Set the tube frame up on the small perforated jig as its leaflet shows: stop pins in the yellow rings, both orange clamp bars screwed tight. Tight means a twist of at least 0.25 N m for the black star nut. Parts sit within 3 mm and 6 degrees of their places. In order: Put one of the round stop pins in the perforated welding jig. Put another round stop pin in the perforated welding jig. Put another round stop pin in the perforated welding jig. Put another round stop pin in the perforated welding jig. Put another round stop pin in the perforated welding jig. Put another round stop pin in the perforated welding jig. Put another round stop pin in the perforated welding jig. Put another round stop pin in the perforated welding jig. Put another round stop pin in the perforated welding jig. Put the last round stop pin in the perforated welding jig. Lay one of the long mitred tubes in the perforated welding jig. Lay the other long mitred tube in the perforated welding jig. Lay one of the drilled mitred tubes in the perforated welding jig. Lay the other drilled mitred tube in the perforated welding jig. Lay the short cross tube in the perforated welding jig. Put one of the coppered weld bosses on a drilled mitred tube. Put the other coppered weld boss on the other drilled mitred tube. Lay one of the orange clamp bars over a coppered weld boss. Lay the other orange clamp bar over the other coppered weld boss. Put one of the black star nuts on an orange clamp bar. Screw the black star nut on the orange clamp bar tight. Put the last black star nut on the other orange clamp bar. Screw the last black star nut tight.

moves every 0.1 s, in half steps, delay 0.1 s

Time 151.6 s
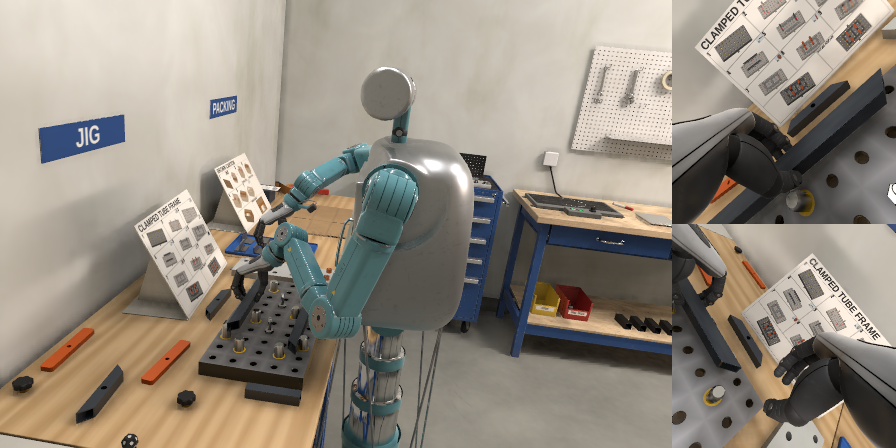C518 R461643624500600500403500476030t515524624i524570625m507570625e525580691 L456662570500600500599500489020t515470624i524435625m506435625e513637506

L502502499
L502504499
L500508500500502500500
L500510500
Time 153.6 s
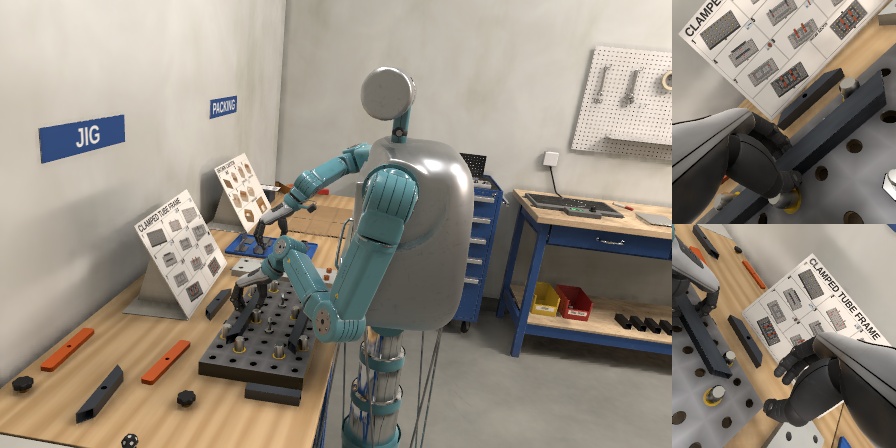C518 R461643624500600500403500476030t515524624i524570625m507570625e525580691 L456671570501600501599500488020t515470624i524435625m506436625e515638503

Lt500501500
Lt500501500i501498500m500498500
Lt500502500i500498500m500498500
Lt500503500i500496500m500496500
Lt500510500i500490500m500491500
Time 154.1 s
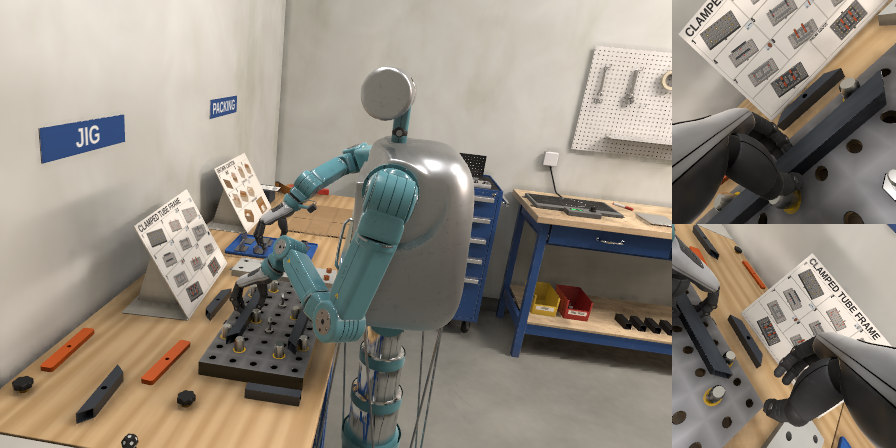C518 R462643624500600500403500476030t515524624i524570625m507570625e525580691 L456671570501600501599500488026t515473624i524432625m506433625e515638503

Lt500510500m500491500
hold
hold
hold
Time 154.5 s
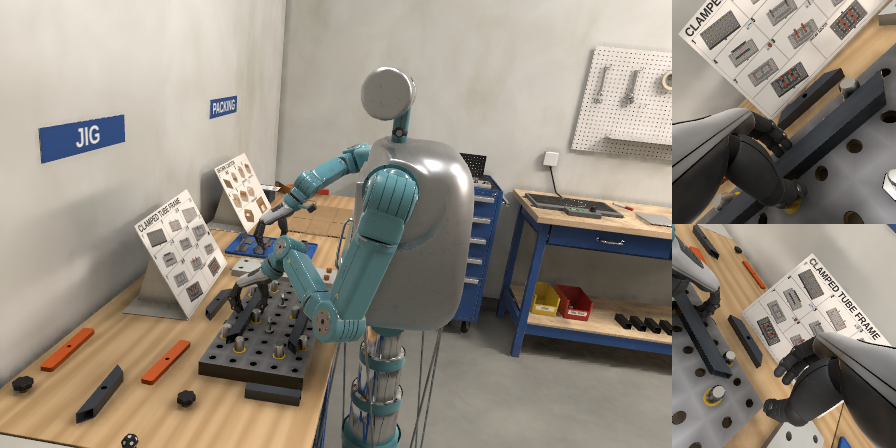C518 R462643624500600500403500476030t515524624i524570625m507570625e525580691 L456671569501600501599500488045t515483624i524423625m506423625e515638503

L500498500
R488500514 L500480500
R475500533 L498454501
R459500552 L488448511
R448500565 L473460524
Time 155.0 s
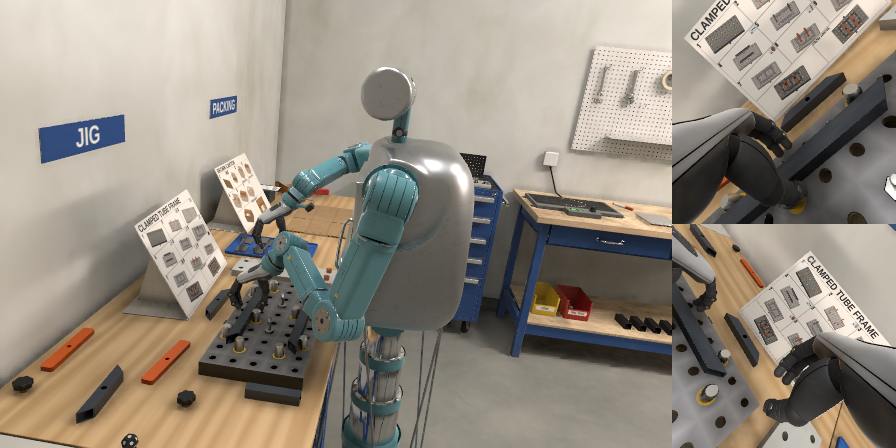C518 R459643628500600500403500476030t515524624i524570625m507570625e526579691 L456666569501600501599500488046t515484624i524423625m506423625e514638504

R445500567 L452482542e448478540
R451500562 L433502558e421464538
R460500551 L423514568498502501500e405450536
R469500540 L418516571e406438544
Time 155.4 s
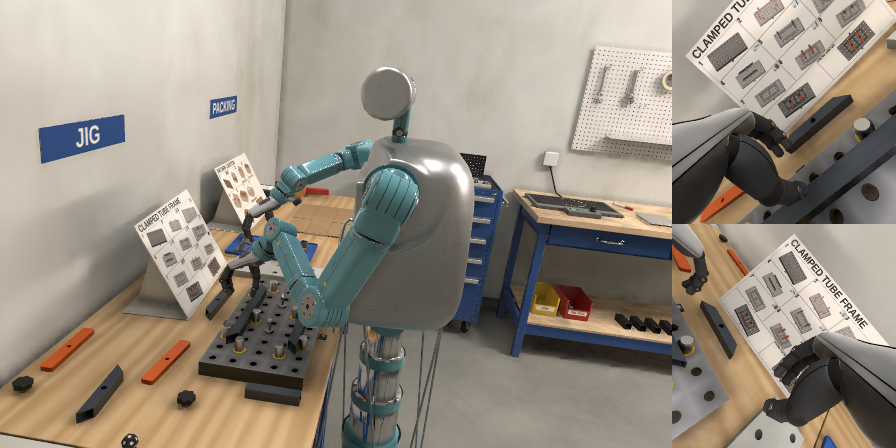C518 R448643641500600500403500476030t515524624i524570625m507570625e527577692 L446662578501600501599499488046t515484624i524423625m506423625e503633512

R482500523 L425518567e420434546
R493500510 L433520558e438436547
L454528538e461452535
L479536518e482476516
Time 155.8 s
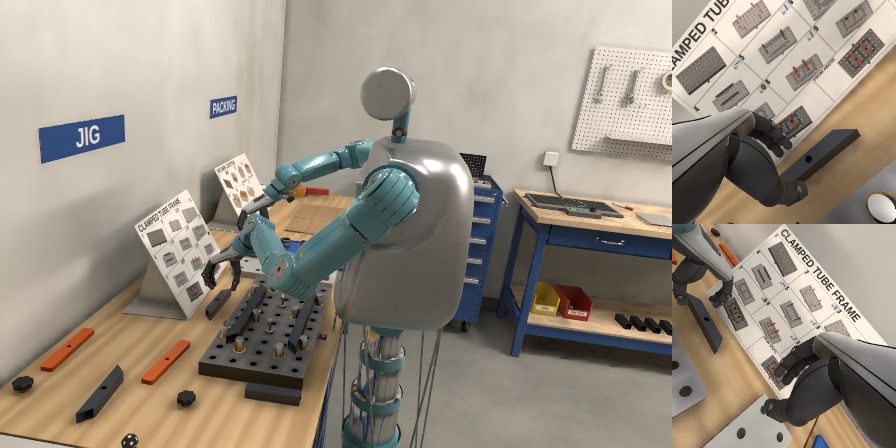C518 R444643647500600500403500476030t515524624i524570625m507570625e526576692 L430666592501600499599499487046t515484624i524423625m506423625e486620522

L495530504e493492500
L500516500
hold
hold
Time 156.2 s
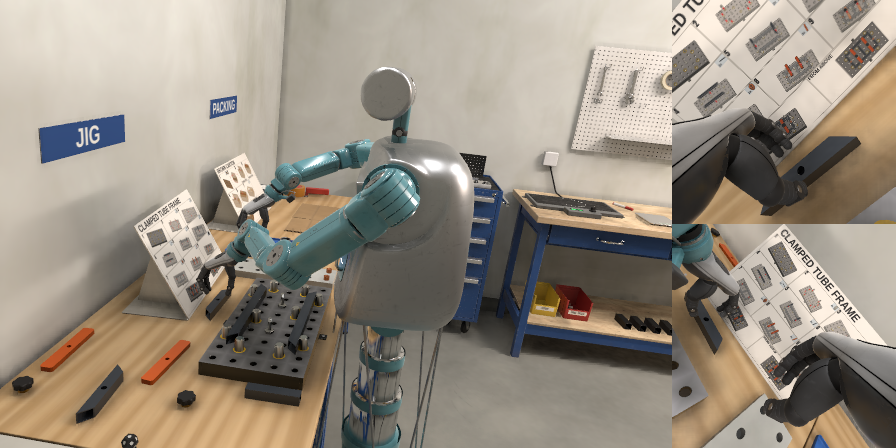C518 R444643647500600500403500476030t515524624i524570625m507570625e526576692 L428671594500600500599500487046t515484624i524423625m506423625e484616524

hold
hold
L500510500t500495500i500503500m500504500
L500522500i500504500m500505500e497498500
L500530500500502500500t500499500i500501500m500501500e493494500
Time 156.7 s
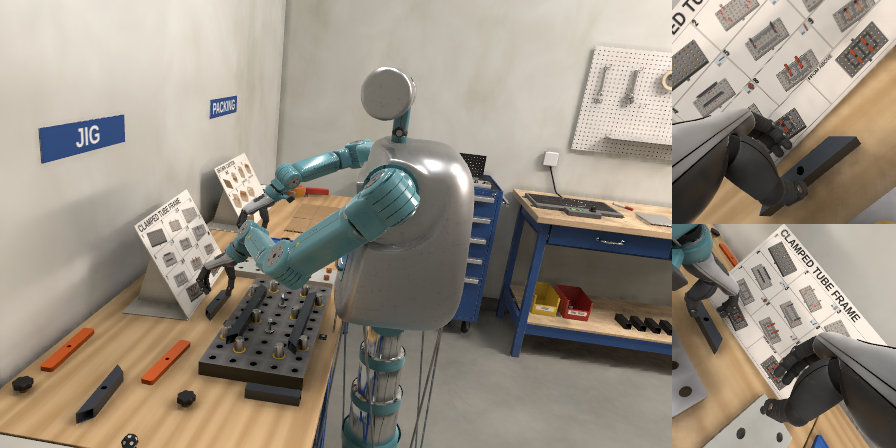C518 R444643647500600500403500476030t515524624i524570625m507570625e526576692 L427672594500600500599500487044t515483624i524423625m506424625e484616525

L499532498t501495499i499502500m500502499e494492502
L502528499t500499500i500501500m500501500e495492504
L503520500t500496500i500502500m500502500e498494504
L500510500t501490498i500505499m500505499e500498503
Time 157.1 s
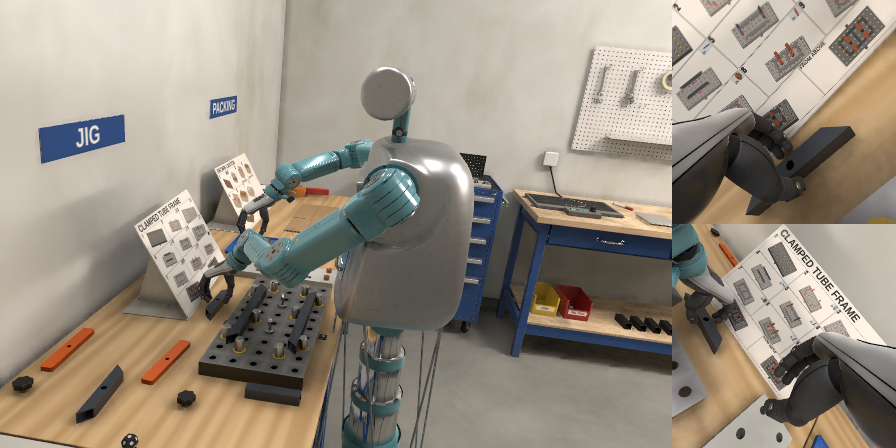C518 R444643647500600500403500476030t515524624i524570625m507570625e526576692 L428678594500600500599500486036t515478624i524427625m506427625e483615525

Lt500501500i500501500m501500500e498500501
L500502500
Li500498501
L500500500t500500501i500501501m500502501
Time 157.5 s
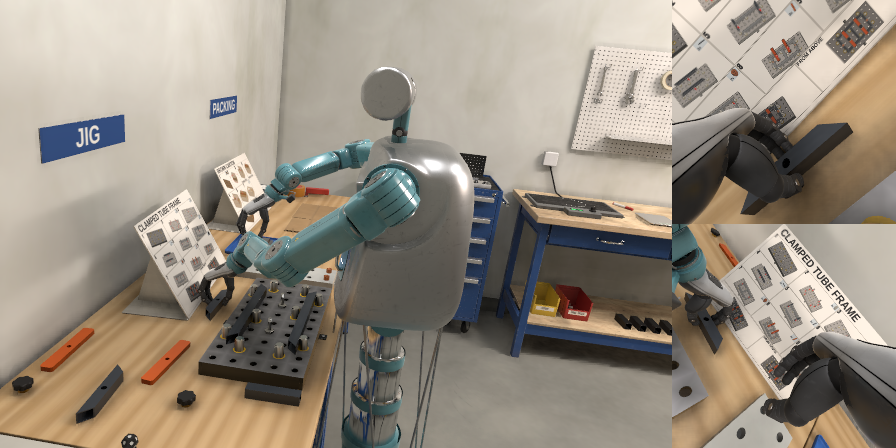C518 R444643647500600500403500476030t515524624i524570625m507570625e526576692 L428680594500600500599500486032t515476624i524429625m507429625e482615525

Lt500496500i500504500m500504500
Li500506500m500505500
Lt500495500i500506500m500505500
Li500505500m500505500
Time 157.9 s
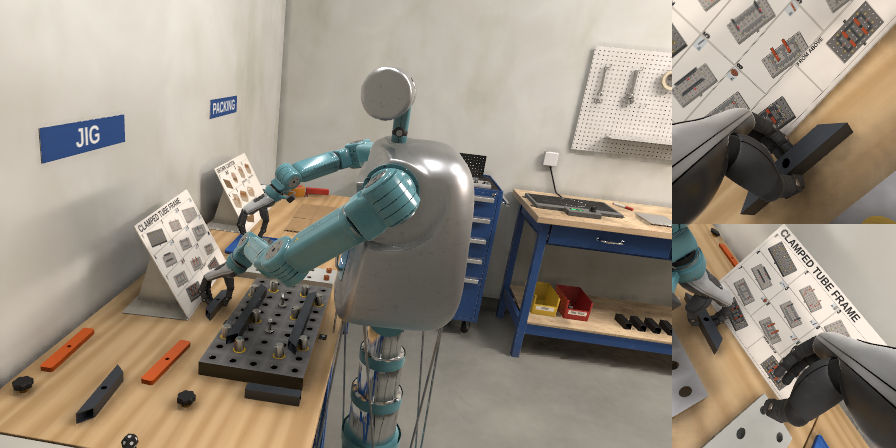C518 R444643647500600500403500476030t515524624i524570625m507570625e526576692 L428680594500600500599500486028t515475624i524432625m507432625e482615525

Lt500497500i500506500m500505500
Lt499500500i500502500m500501500
Lt500493498i499504498m499503498
Lt501485496i499506497m499505497
Lt502482494i499508497m499508496
L500494500t502483495m500507497
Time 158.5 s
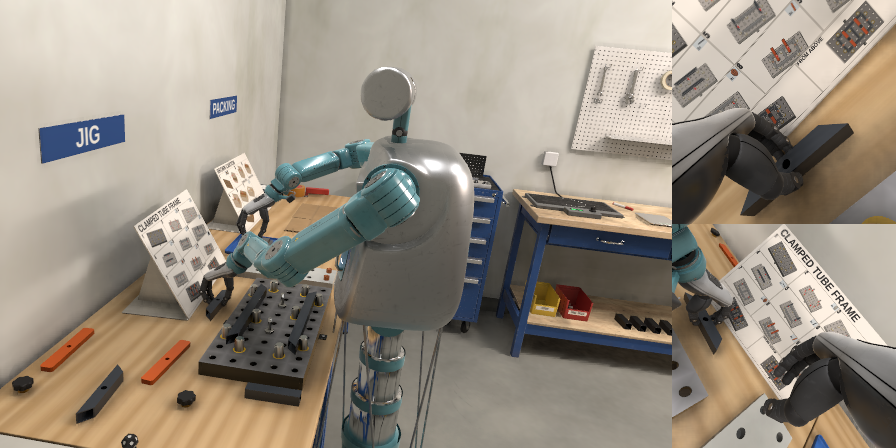C518 R444643647500600500403500476030t515524624i524570625m507570625e526576692 L428680594500600500599500486021t515472624i524436625m506436625e482615525

L498470501t502483495i499509498m500508498e482486488
L498440501e462470478
L500414497498502501500e460466472
L506404491500506500500e468474466
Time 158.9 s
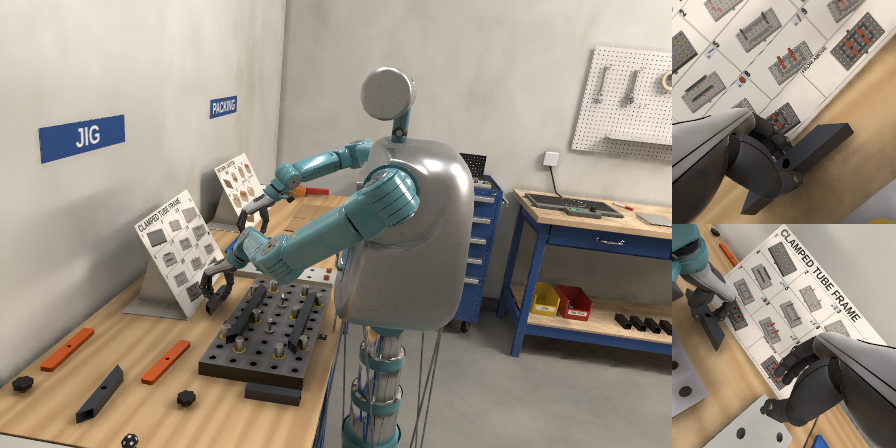C518 R444643647500600500403500476030t515524624i524570625m507570625e526576692 L427674594500600500599500486020t515471624i524436625m507436625e479612523

L517420475500516500500e475486444
L527448458500528500500e478496422
L533472447499536498500
L535486443499538498500
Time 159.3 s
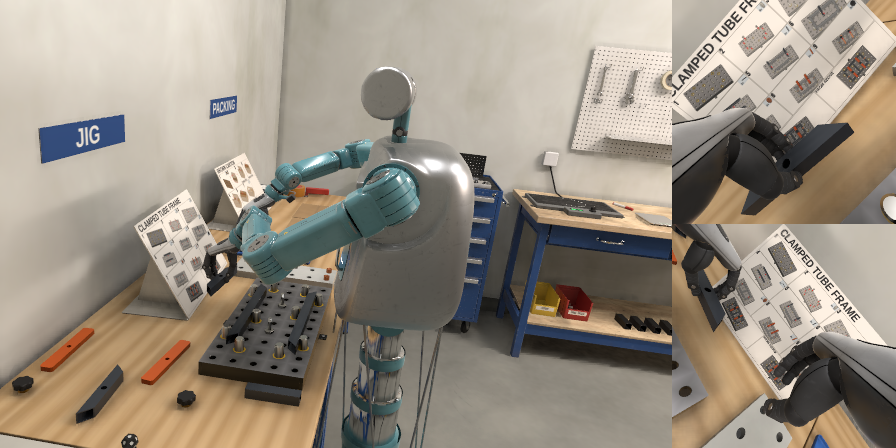C518 R444643647500600500403500476030t515524624i524570625m507570625e526576692 L430659591499600500598501478020t515471624i524436625m507436625e473609511

L538494443499540498500
L539496442500540500500
L538496443500540500500
L538496443499540498500
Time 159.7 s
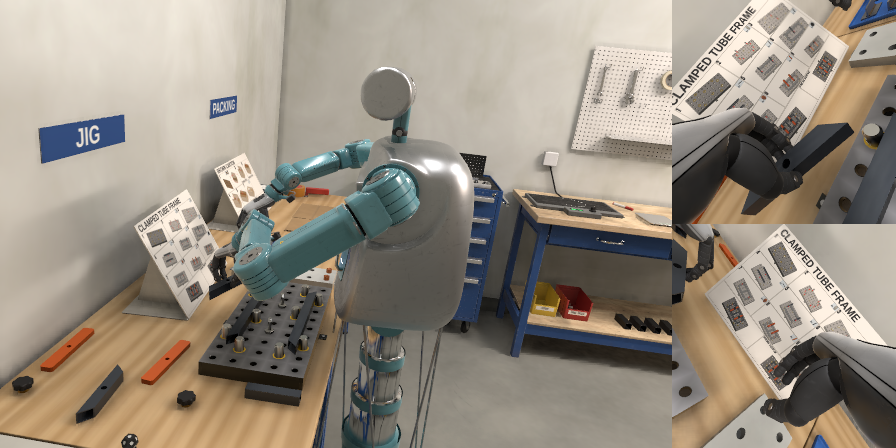C518 R444643647500600500403500476030t515524624i524570625m507570625e526576692 L438656579500600500587500452020t515471624i524436625m507436625e473609492

L538494443499540498500e506474419
L538494443499540498500e507468421
L536494444502540499500
L536494444502540499500
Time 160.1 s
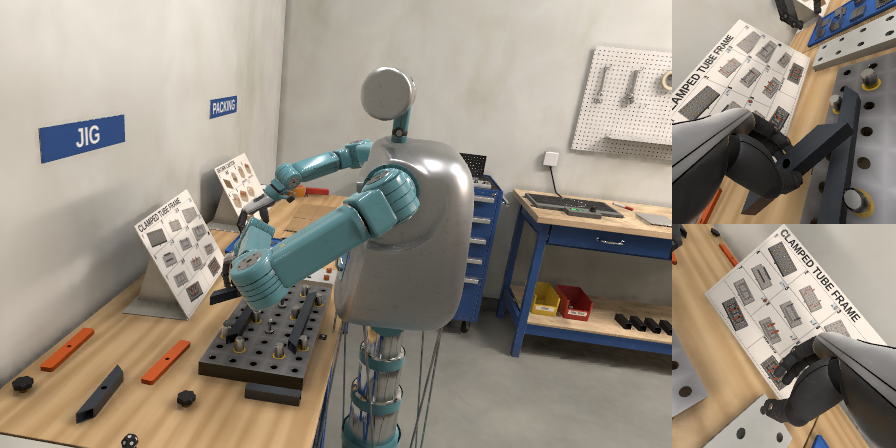C518 R444643647500600500403500476030t515524624i524570625m507570625e526576692 L446655567499600500570500428020t515471624i524436625m507436625e474604475

L535494443499540498500
L537494441499540498500
L538494443500540500500
L538496443500538500500
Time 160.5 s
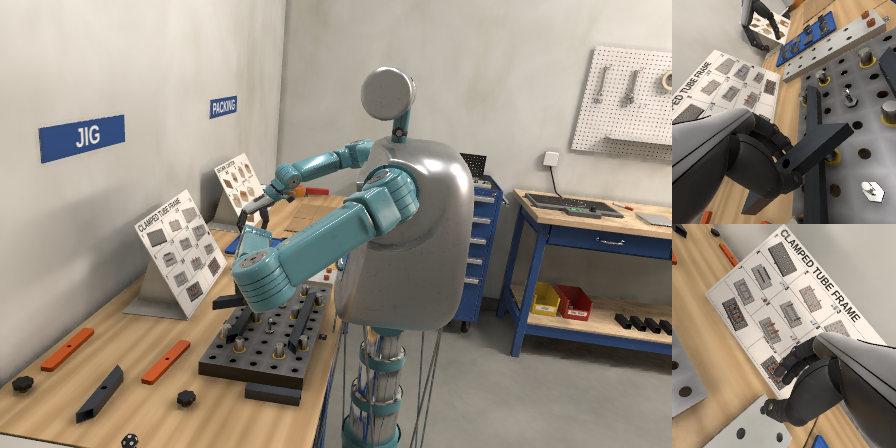C518 R444643647500600500403500476030t515524624i524570625m507570625e526576692 L454654555500600500546500411020t515471624i524436625m507436625e478597460

L536494444499538498500
L536494444499540498500
L536496444500540500500
L535500445500538500500
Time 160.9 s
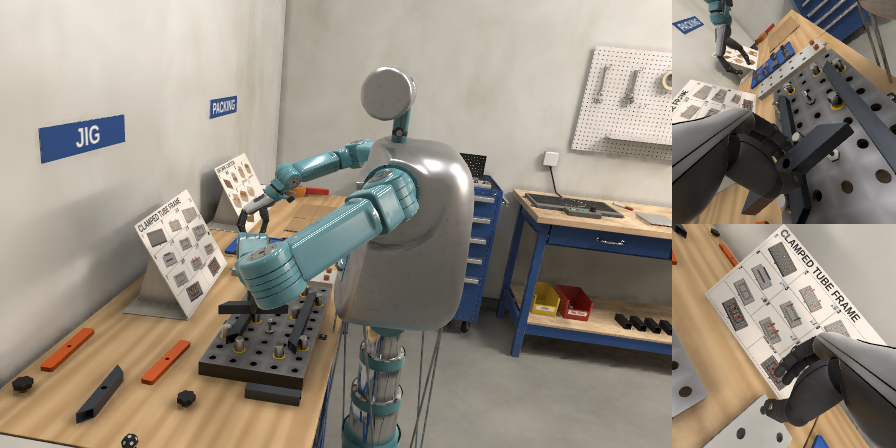C518 R444643647500600500403500476030t515524624i524570625m507570625e526576692 L463653541500600500515500401020t515471624i524436625m507436625e483589450

L530512453499534498500
L523528464499526498500
L514540478499514498500
L505542494
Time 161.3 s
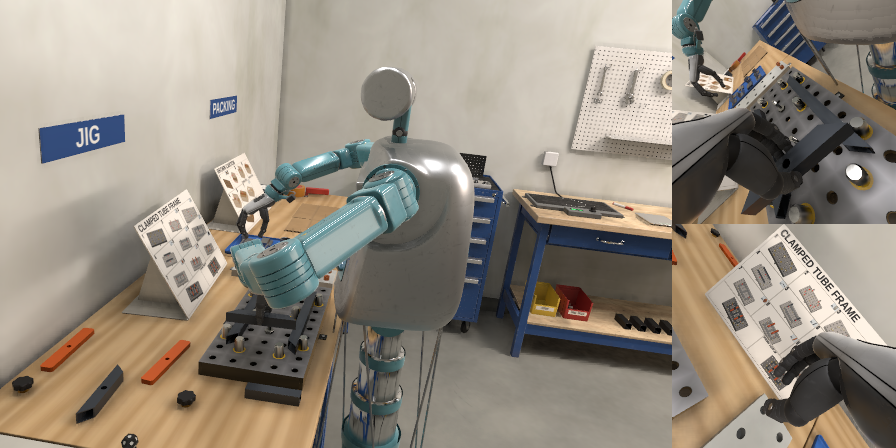C518 R444643647500600500403500476030t515524624i524570625m507570625e526576692 L469656531500600500491500400020t515471624i524436625m507436625e488586444

L500528500
hold
hold
hold
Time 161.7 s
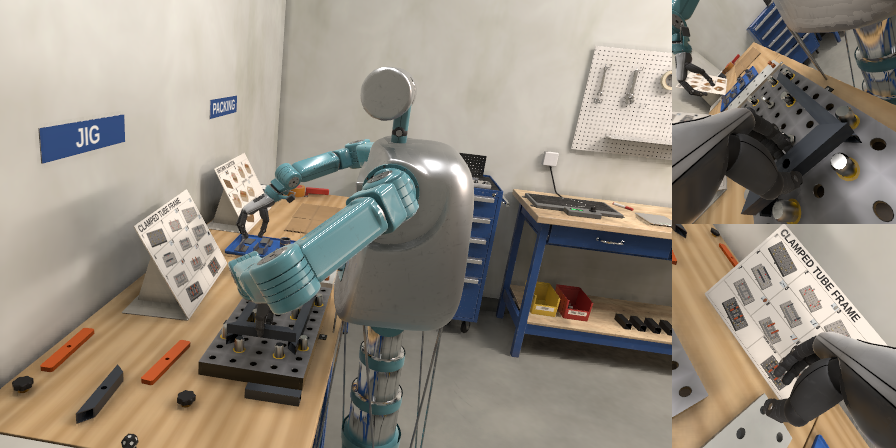C518 R444643647500600500403500476030t515524624i524570625m507570625e526576692 L470662530500600500489500401020t515471624i524436625m507436626e488589445

hold
L498500501501500502500
L497504500
L499508498501500502500
L499510498501500502500
L502508499502500506500
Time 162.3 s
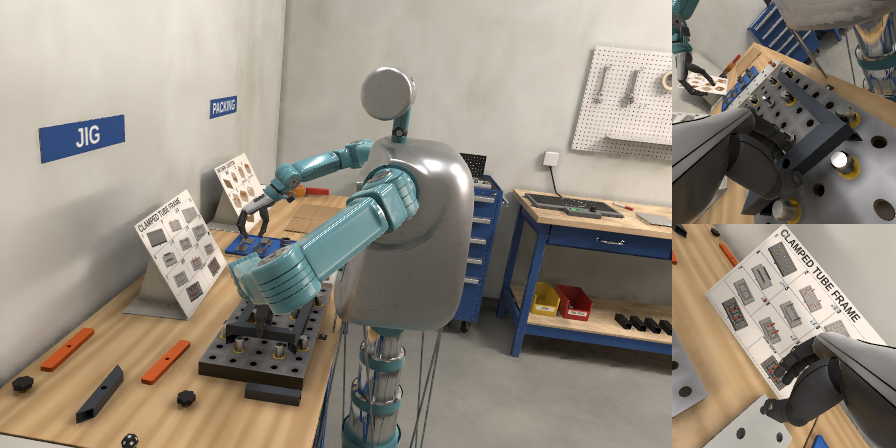C518 R444643647500600500403500476030t515524624i524570625m507570625e526576692 L470663530499600500489500401020t515471624i524436625m507436626e489589445

L504506499501500509500e504496495
L506504498500500507500
L504502499
L502506499499500496500
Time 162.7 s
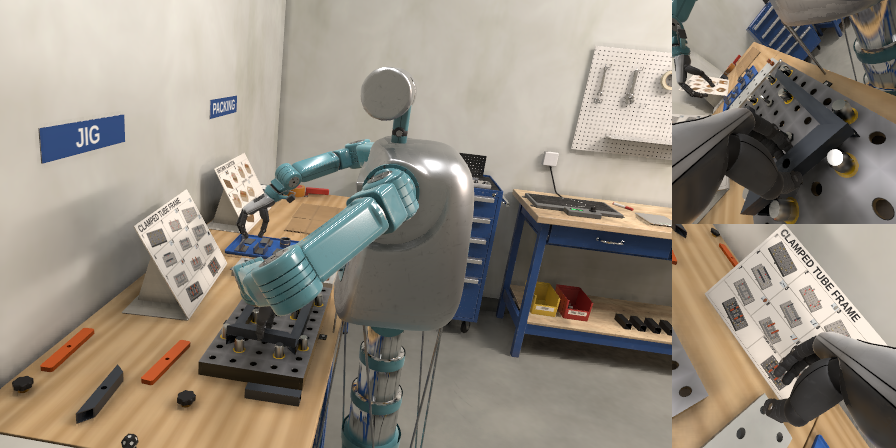C518 R444643647500600500403500476030t515524624i524570625m507570625e526576692 L470664530495600501489501401020t515471624i524436625m507436626e489589444

L500510500499500488500
L497510500
L497510500
L498510501
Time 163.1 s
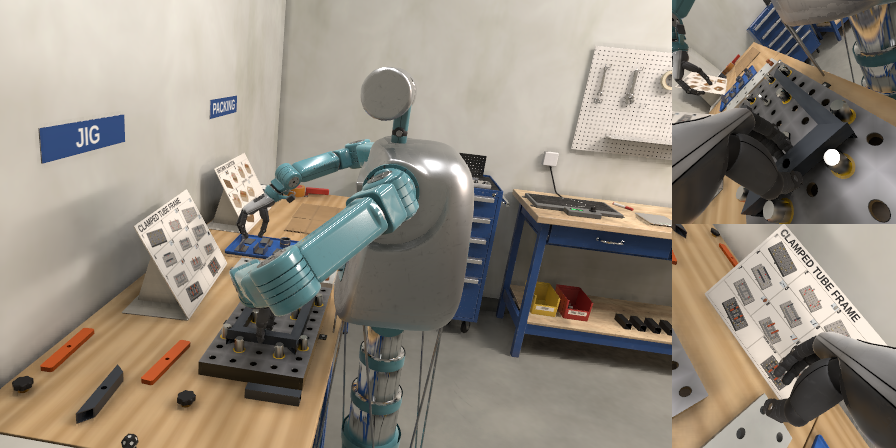C518 R444643647500600500403500476030t515524624i524570625m507570625e526576692 L470666530499600501489501401020t515471624i524436626m507436626e488590445

L498510501
L500510500
L500510500
L500510500
